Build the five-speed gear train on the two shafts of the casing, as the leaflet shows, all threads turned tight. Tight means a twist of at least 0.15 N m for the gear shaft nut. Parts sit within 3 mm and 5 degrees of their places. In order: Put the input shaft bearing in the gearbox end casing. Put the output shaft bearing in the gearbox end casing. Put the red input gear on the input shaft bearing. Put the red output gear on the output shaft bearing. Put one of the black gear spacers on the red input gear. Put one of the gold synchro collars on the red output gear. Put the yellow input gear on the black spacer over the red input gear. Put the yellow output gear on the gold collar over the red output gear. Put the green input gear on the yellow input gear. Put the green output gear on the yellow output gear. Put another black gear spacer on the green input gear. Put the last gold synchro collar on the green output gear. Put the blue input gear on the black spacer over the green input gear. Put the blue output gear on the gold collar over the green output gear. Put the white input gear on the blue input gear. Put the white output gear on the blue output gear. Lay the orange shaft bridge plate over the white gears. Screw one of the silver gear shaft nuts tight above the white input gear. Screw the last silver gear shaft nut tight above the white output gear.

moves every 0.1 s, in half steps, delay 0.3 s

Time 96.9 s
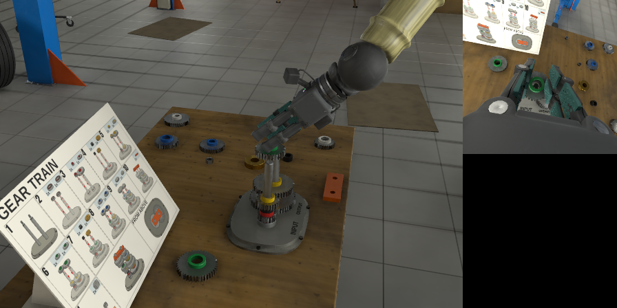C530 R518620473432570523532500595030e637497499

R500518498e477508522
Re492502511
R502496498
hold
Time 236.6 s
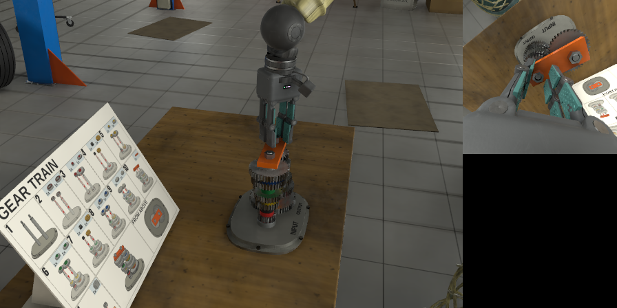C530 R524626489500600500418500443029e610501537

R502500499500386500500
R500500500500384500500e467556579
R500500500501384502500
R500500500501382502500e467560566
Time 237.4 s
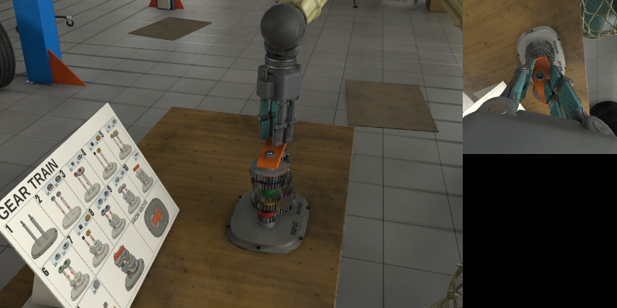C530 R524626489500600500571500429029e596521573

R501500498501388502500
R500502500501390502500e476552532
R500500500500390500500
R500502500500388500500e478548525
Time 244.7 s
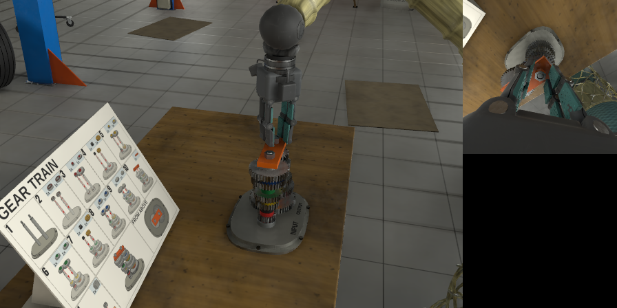C530 R524627489500600500589500545029e588540586

R502500499500476500500
R501498498
hold
R500500500500500500478
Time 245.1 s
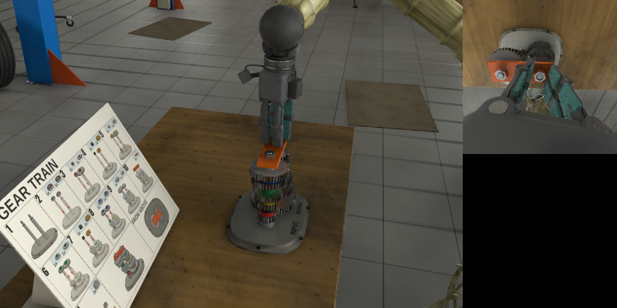C530 R524627489500600500549499587029e585547590

hold
hold
hold
R499500498500508500500
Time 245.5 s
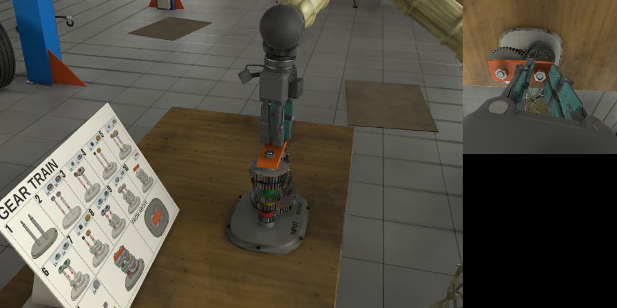C530 R524627489500600500548500588026e585547590

R499500498500546500500e505486494
R499500498500588500500
R499500498500608500500e517458478
R499500498500610500500
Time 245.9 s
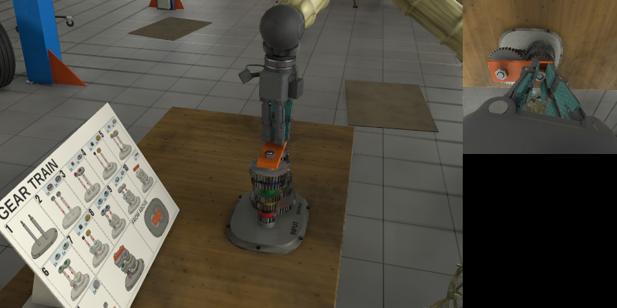C530 R524627489500600500553500585015e585547590

R499500498499610498500e521454471
R499500498499612498500
R499500496500614500500e523450464
R499500496500616500500
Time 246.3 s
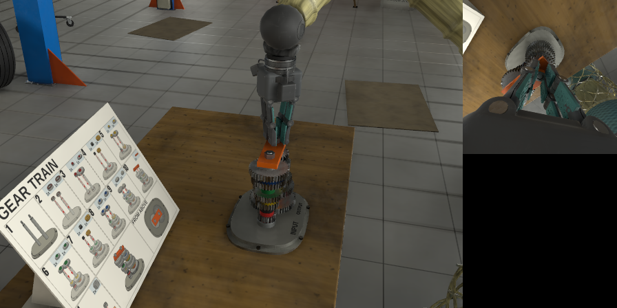C530 R524627489500600500598500522015e588539586

R499500496499616498500e526444453
R499500496499616498500
R499500496500616500500e529444442
R499500496500616500500
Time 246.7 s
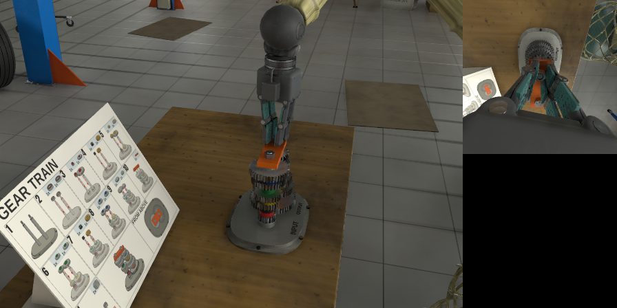C530 R524627490500600500580500440015e593528579

R499500496499618498500e531446428
R498500494499618498500
R498500494500616500500e532450416
R498500494502616499500
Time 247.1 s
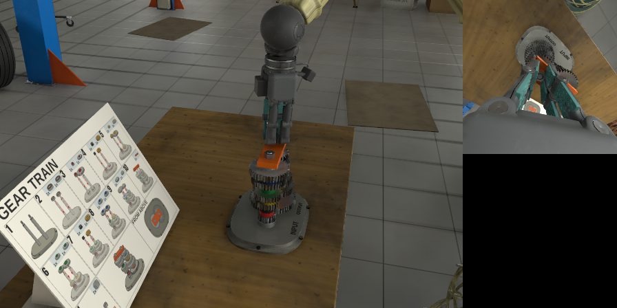C530 R524627490500600500506500400015e599516566

R498500494502614499500e532458403
R498500494500616500500
R498502494500616500500
R498502494500616500500e529476393
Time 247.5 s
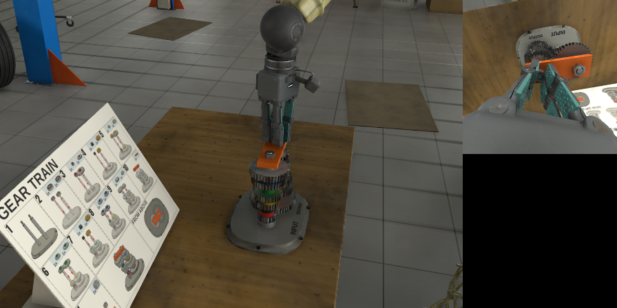C530 R524627490500600500428500431015e606505549

R498502494500618500500
R498502494500618500500e527488388
R498502494500616500500
R498502494500614500500
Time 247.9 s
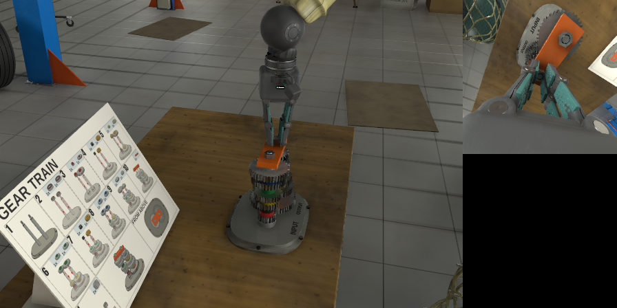C530 R524627490500600500401500511015e613498528

R498502494502580499500e516506418
R498502494502534499500
R498502494500508500500
hold
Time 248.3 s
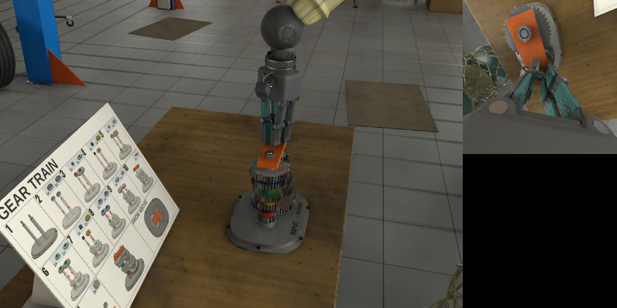C530 R524627490500600500442500581015e619497504

R498502494498498501514
hold
hold
hold
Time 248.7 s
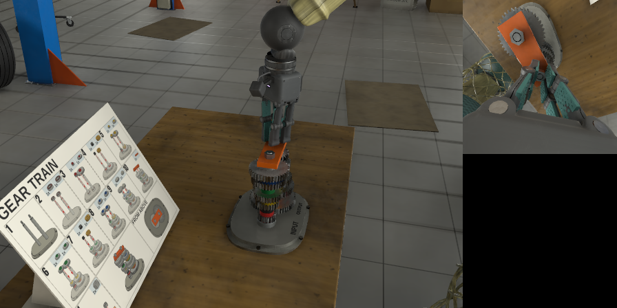C530 R524627490500600501449499586015e620498499

R502500499500498500500
R502500499500466500500
R500500500500422500500
R501500502500396500500e477498599
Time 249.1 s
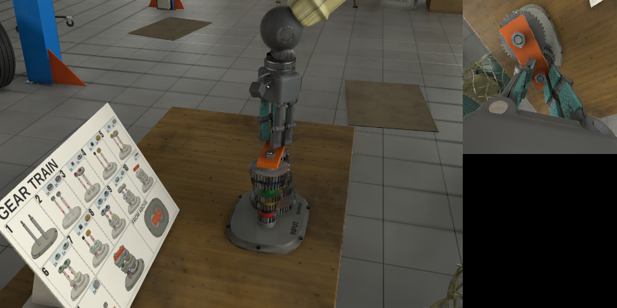C530 R524627489500600500448500586029e620498500

R501500502500390500500
R499498498500388500500e473510606
R499498498500388500500
R500500500501388502500e472522604
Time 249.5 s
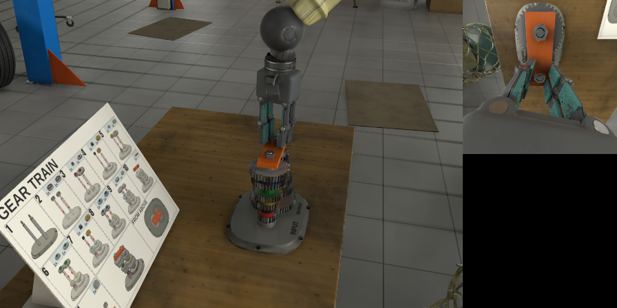C530 R524627489500600500410500543029e617497512

R501500502501388502500
R500500500500390500500e468534597
R500500500500390500500
R500500500500388500500e466544589
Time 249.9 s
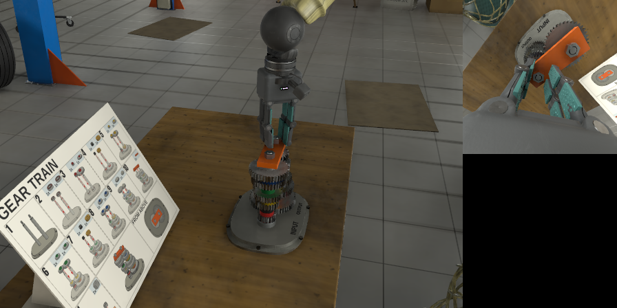C530 R524627489500600500408500461029e611500534

R502500499500390500500
R502500499500388500500e467552579
R500500500500388500500
R500500500501388502500e468556568
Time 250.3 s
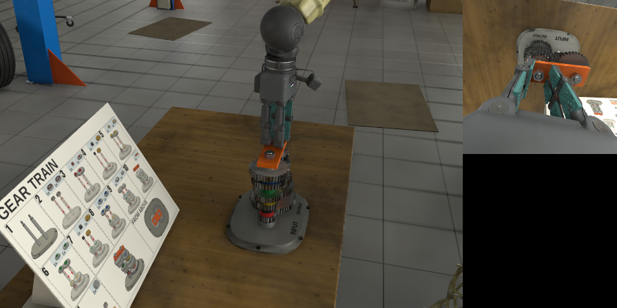C530 R524627489500600500467500405029e604508554

R500500500501390502500
R500500500500390500500e470556555
R500500500500390500500
R500502500500388500500e474556545
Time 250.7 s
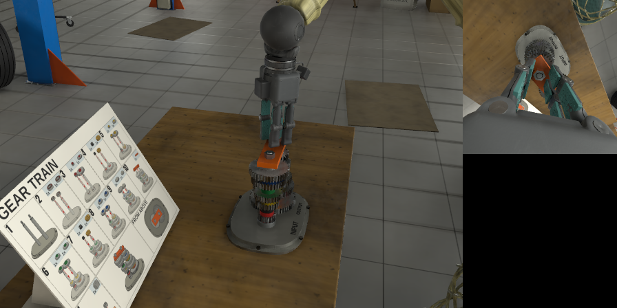C530 R524627489500600500549500413029e597519570

R502500499501388502500
R500500500501422502500e483538526
R501500498500466500500
hold
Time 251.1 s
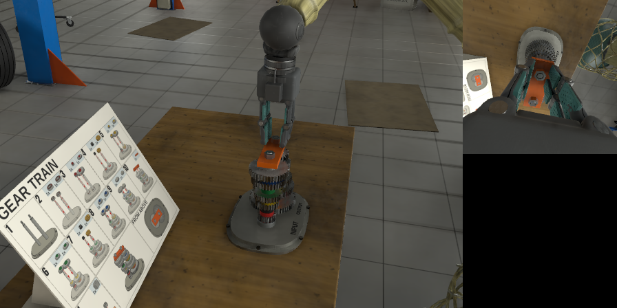C530 R524627489500600500597500477029e591531581

hold
hold
hold
R500500500500502500478
hold
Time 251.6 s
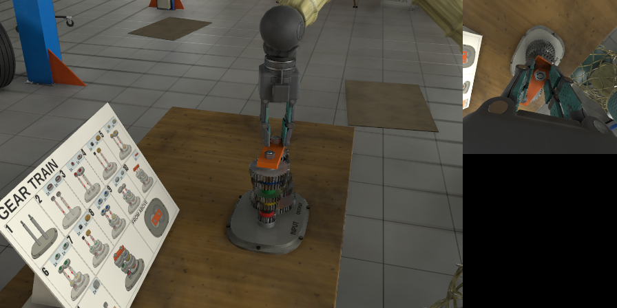C530 R524627489500600500600500502029e589536584

R500498500500500500500
hold
R499498498500514500500
R499498498500554500500
R499498496500592500500e518458470
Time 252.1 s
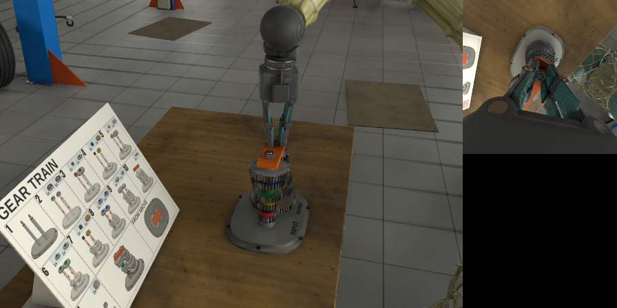C530 R524627489500600500600500502015e589536584

R499498496500608500500
R499498496499610498500e524448455
R499498496499610498500
R499500496500610500500e527448444
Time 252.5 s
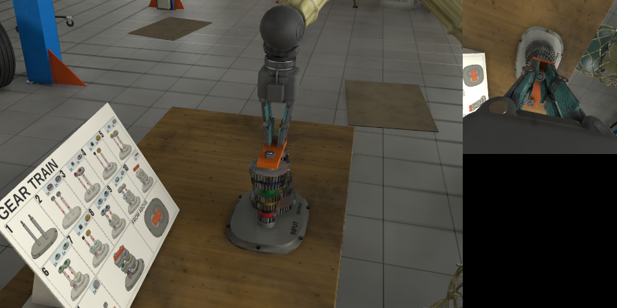C530 R524627490500600500594500466015e592531581

R499500496500610500500
R499500496500608500500e528448433
R499500496499610498500
R498500494499612498500e529450421
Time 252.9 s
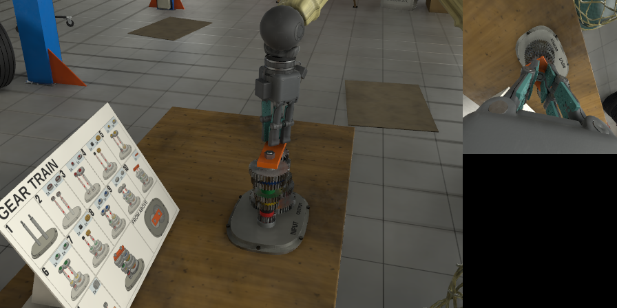C530 R524627490500600500538500408015e597520571

R498500494500612500500
R498500494502610499500e532458411
R498500494502610499500
R498500494500610500500e530466404
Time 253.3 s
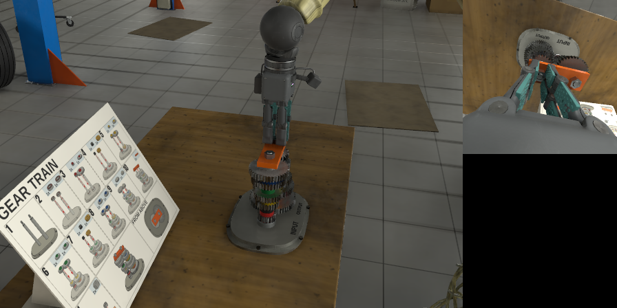C530 R524627490500600499459500409015e604509556

R498500494500610500500
R498500494500608500500e529478400
R498500494500610500500
R498500494500598500500e524490405
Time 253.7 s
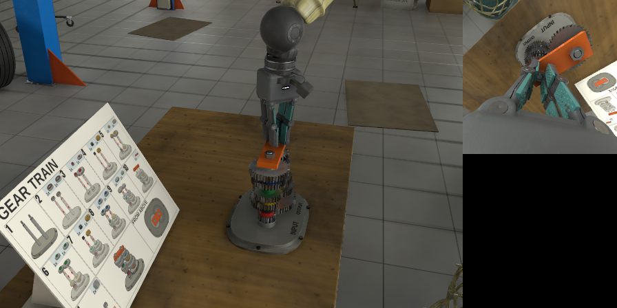C530 R524627490500600500405500469015e610501537

R498500494500560500500
hold
hold
R498500494501502502540
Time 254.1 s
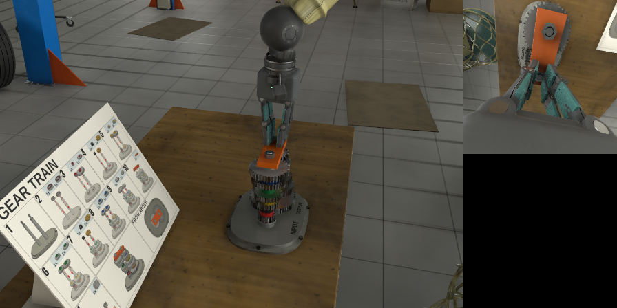C530 R524627490500600500410500543016e616497517

R498500494501502502540
R498500494498502501540
R500500500498502501533
hold
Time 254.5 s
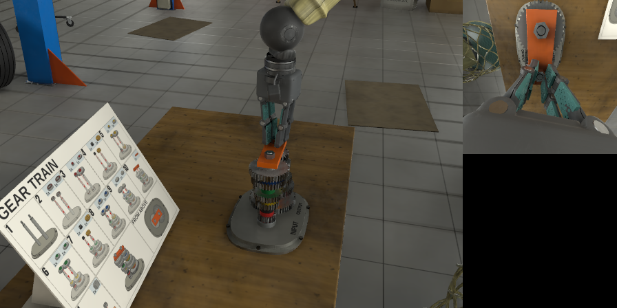C530 R524627490500600501414500551019e617497514

R502500499500500500500
hold
R500484500
R500460500
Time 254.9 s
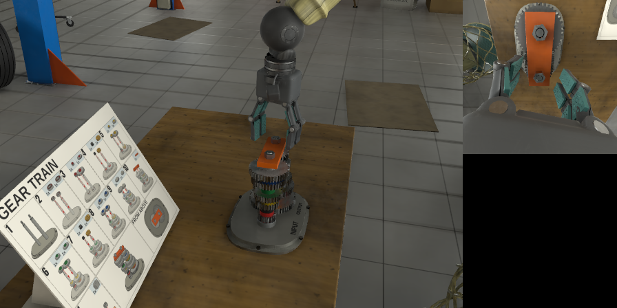C530 R523627489500600500414500552070e617497514

R502436499e531484512
R502424499e535484513
R500420500e536484510
R500418500e534484509
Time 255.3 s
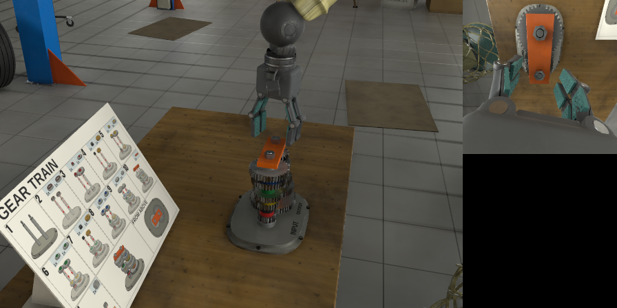C530 R523623489500600500414500552070e619496514

R502426499e529486508
R500436500e524490505
R500460500
R499484498
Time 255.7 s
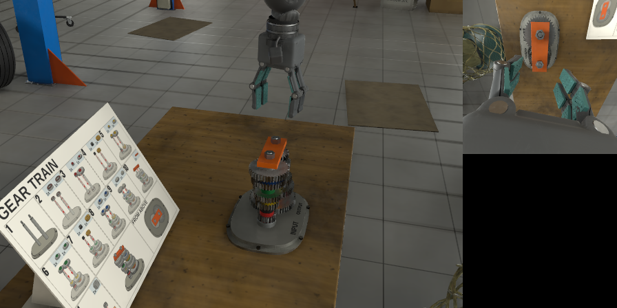C530 R524606489500600500414500552070e627492516

hold
hold
hold
hold
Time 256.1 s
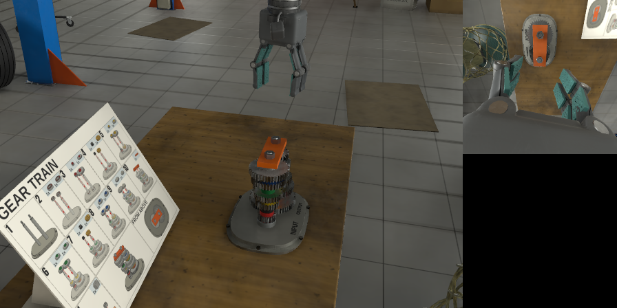C530 R524597489500600500414500552070e630491517

hold
hold
hold
hold
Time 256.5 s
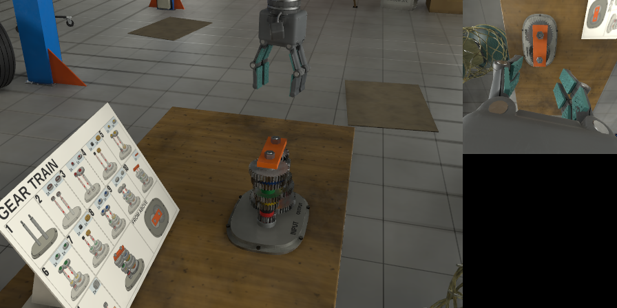C530 R524597489500600500414500552070e630491517

hold
hold
hold
hold
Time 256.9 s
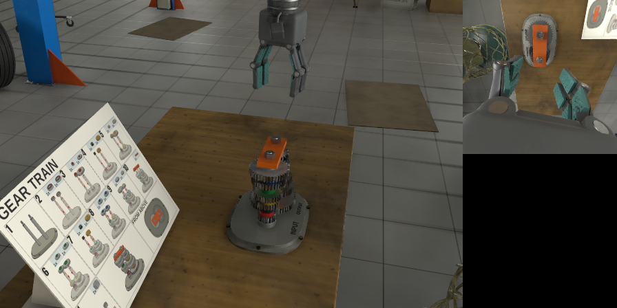C530 R524597489500600500414500552070e630491517

done
